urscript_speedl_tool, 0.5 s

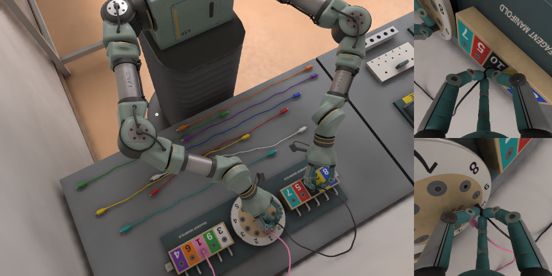R 210 971 81, 57 65 -50, 49 -76 -43, 7, tips 0 -16 147, 9 3 144, -8 3 143. L 357 970 194, -3 67 -74, 2 74 67, 6, tips 0 16 146, 8 -2 143, -9 -2 143. Base. Camera 1868, 0 94 35, 100 0 0

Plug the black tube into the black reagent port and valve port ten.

speedl(in_tool([0.001, 0.002, -0.001, 0.00, 0.00, 0.00]), a=5) # right
rq_move(255) # right
set_thumb([0.000, 0.002, -0.001]) # right
set_index([0.000, 0.000, 0.000]) # right
set_middle([0.000, 0.000, 0.000]) # right
speedl(in_tool([-0.001, -0.002, -0.002, 0.00, 0.00, 0.00]), a=5) # left
rq_move(255) # left
set_thumb([0.000, -0.003, -0.001]) # left
set_index([-0.001, -0.002, 0.000]) # left
set_middle([0.000, 0.000, 0.000]) # left
set_base([0.000, 0.000, 0.000])
